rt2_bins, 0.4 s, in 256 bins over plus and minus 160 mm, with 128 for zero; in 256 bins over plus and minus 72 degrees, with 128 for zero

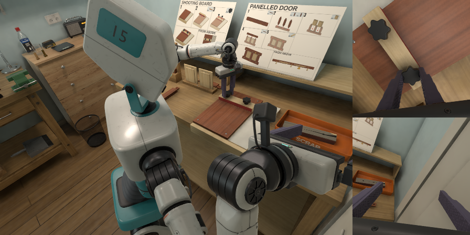R 374 -404 1238, 95 13 -29, 22 -92 33, 128. L 529 207 934, 0 0 -100, -100 -1 0, 35. Base. Camera 31 -559 1562, 19 74 -65, 93 -35 -13

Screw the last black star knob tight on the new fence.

0 128 128 128 128 128 128 0 129 128 128 128 128 40 203 128 128 128
